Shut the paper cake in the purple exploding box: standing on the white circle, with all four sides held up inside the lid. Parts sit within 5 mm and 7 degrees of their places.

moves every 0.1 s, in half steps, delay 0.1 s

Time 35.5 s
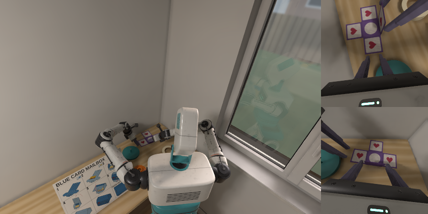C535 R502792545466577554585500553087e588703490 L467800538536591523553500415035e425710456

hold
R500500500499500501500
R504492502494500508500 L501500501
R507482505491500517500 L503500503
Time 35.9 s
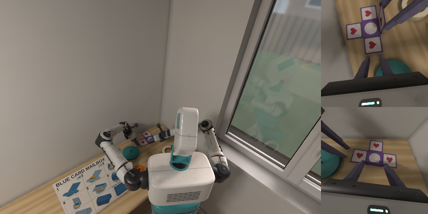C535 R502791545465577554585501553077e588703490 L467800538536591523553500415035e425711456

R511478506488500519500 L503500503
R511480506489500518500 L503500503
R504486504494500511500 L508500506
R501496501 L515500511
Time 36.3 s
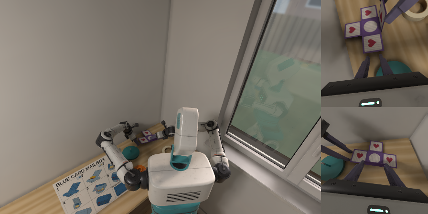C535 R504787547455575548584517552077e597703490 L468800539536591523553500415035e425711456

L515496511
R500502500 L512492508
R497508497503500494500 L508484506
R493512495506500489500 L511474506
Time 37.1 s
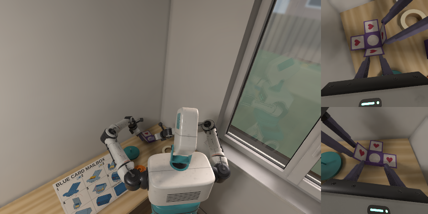C535 R502790545463577552585505552077e592704490 L478790546536591523553500415035e432707461

R496508498 L566512542
R499502499501500499500 L566524539
R500502500 L561540536
L548550532
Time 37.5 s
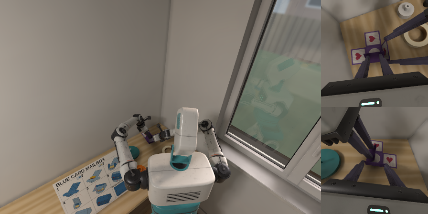C535 R502792545466577555585500553077e587703490 L493794554536591522553500415035e445712469

L529544520
L511528509
L501514504
R501502499 L506502503500500500500
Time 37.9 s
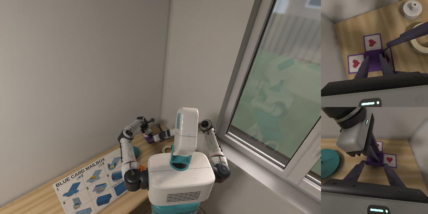C535 R502792545466577555585500553077e588703490 L498802558536591522553500415035e455720473

R503502489500496500500 L532480511497496506500
R507502478500492500500 L559462517495492510500
R510500469500488500500 L547468500495488507500
R511500465499486499500 L518488478497486503500
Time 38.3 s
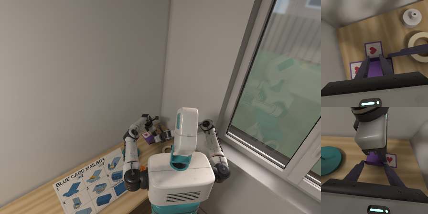C535 R503792542464576554583500556077e590703490 L507797560531593521556500417035e463719475

R509500462499484499500 L500500465500484500500
R510500458500484500500e527488497 L499502460500484500500
R514500457500484500500e528486495 L502500458500484500500e461462484
R513500455499482499500e528488495 L502500455500482500500e465464483
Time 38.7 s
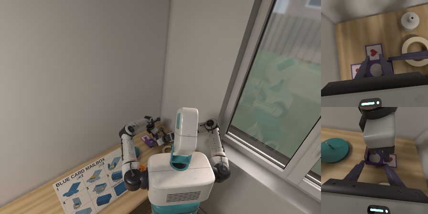C535 R505792533457576549575500566077e596701489 L507796552527593525566501425035e457710473

R513502455499482499500e531492496 L502500455499482499500e471466483
R513502455500482500500e531492496 L502500455499482499500e475472485
R513502458500482500500 L500500456500482500500e476476486
R512500459500482500500 L500500459500484500500e479480486
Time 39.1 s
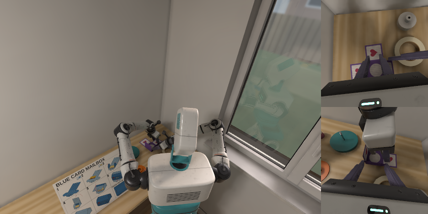C535 R508792523452576543566499576077e603699488 L507796542524593529576500435035e451702469

R509500462497484500500 L502500460497486500500e482488489
R510500466497486500500 L503500468497486500500e492490494
R510500472500488500500 L518490502493486504500e526502511
R507502475500490500500e521510499 L537484534487490509500
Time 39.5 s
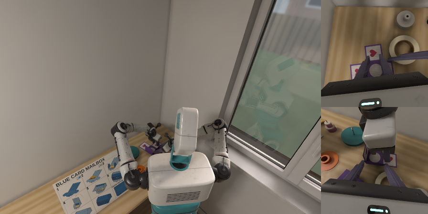C535 R510792515447577536556500583077e608697487 L508796535520593530583500444035e447699467

R503502486 L546484556484494512500
R502500496 L543486558487498509500
L526492534493500504500
hold
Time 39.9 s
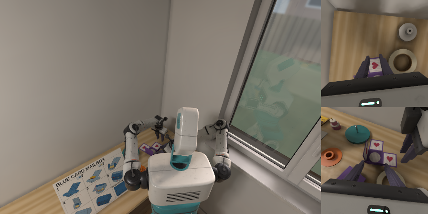C535 R511792513446577534554500584077e611699487 L517793546513597520585500447035e464705473

L500498503
hold
R500500500501500499500 L500500503
R495496494513500491500 L496500501
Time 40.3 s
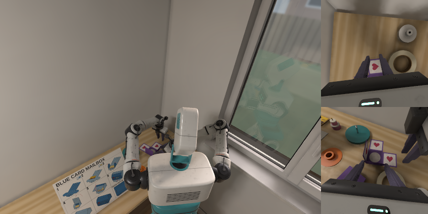C535 R511792513446577534554500584077e610699487 L517792547513597521585500447035e467706474

R491492487526500484500 L496500501500502500500
R489490483531500480500 L496500501
R489490483532500479500e429486503
R488492484532500479500e419484498
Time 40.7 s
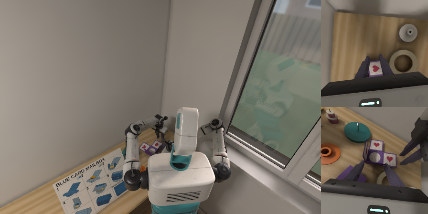C535 R509790510455575549552478582077e603698488 L516792547513597520584500446035e466707474

R489492485531500480500e420492495
R493496490519500488500e451494497 L497500494
L495498491
L493496490
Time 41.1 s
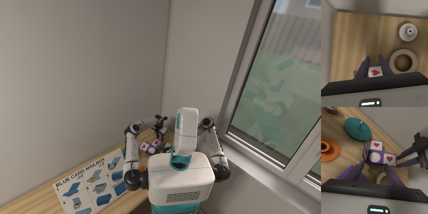C535 R507789507463570562548458577077e588696488 L516792546513597520584500446035e466706474

R501500501497500503500 L493492490
R505502509487500509500 L492488488
R511506515474500516500 L489484483
R513508520469500520500 L476478465
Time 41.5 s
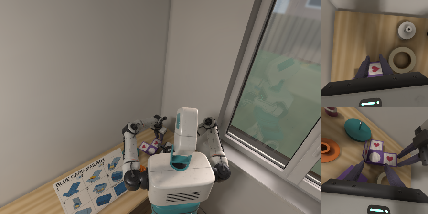C535 R508789508460572556550466580077e591696488 L515790544513597521584500446035e463704473

R512510519469500520500e571510497 L464478446
R512512519469502520500e557504494 L456494435
R512512516472502517500e544506495 L456512432
R508506512483502511500e524504497 L461524438
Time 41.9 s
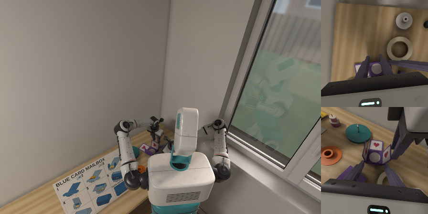C535 R510791512448576538553495585077e607698487 L507787532513597521584501446035e452696467

Re507504499 L465534445e454502480
L472546458e461524490
L481554471
L491548484e484532504
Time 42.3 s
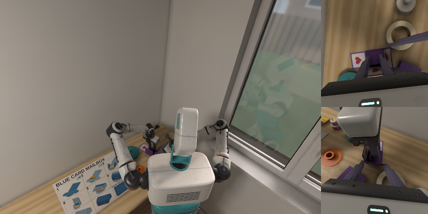C535 R511792513445577534553500585077e611699487 L500796521513597521584500446035e441696463

L495534491e484534504
L497518497
L499502499
L501474501
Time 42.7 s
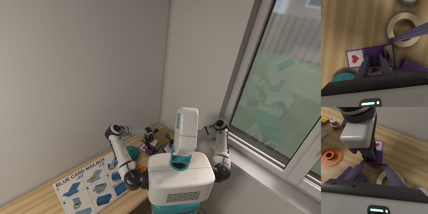C535 R511792513446577534554500584077e611699487 L499802519513597521584500446035e438702463

L503450503501500499500
L503434503504500496500
R500502500500500500515 L501428504510500493500
L503430506513500491500
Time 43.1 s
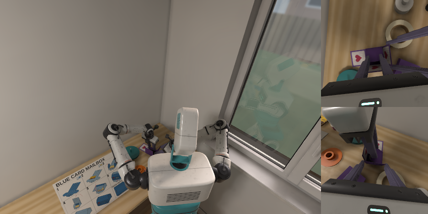C535 R511792513446577534553500584077e611699487 L499790520515596523584500446035e436697461

L501442504515500489500
L492470488517500489500
R501498499 L480496469517500489500
R510482493 L471508456519500488500
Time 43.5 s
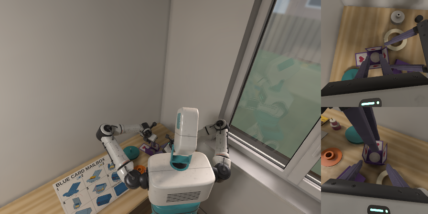C535 R511792513446577534554500584092e611699487 L498781518522591535584501446035e429693453

R517464489 L468510451522500485500e422536430
R510456493499500496500e508458482 L469508449522500485500e418558423
R494458503496500493460e488456487 L472508452520500487500e427570421
R471466519493500490460e454454491 L476506465515500489500e449556436
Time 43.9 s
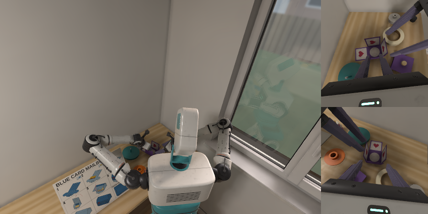C535 R513784511447578534554500584092e614694484 L491782508531581549584500446035e413700438

R452476531491500487460e424462497 L484506477510500493500e472532455
R437488541489500483460e411490506 L493504490e488512478
R427496545488500481472e409524516 L499502499500502500540
R426502544487500480500 L499500501499500501540
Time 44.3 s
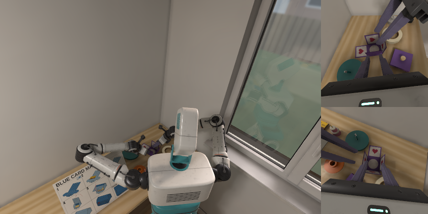C535 R502780519456585528554500584043e599687484 L489783503535576554584500446035e405709428

R432504541488502481500 L500500500500500500540
R448502532491502487500 L500500500500500500540
R467500523496500493500 L500502500500500500539
R485500514500500497500
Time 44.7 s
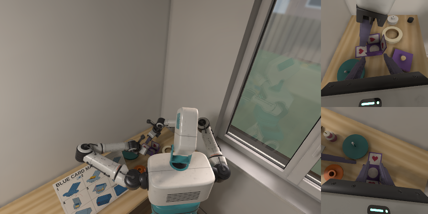C535 R489780526468592520554501584036e580697487 L488783503535577554584500446076e405708428

hold
hold
hold
hold
